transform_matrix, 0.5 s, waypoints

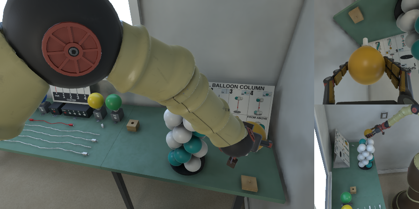R 745 -240 281, 77 2 -64, -4 100 -1, 108. Camera 192 -329 822, 57 56 -60, 63 -77 -10
matrix: -0.637 -0.038 0.770 0.745 -0.030 0.999 0.024 -0.240 -0.770 -0.008 -0.638 0.281; gripper: 0.108

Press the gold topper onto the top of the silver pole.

matrix: -0.620 -0.244 0.746 0.727 -0.162 0.970 0.182 -0.114 -0.768 -0.008 -0.641 0.434; gripper: 0.100
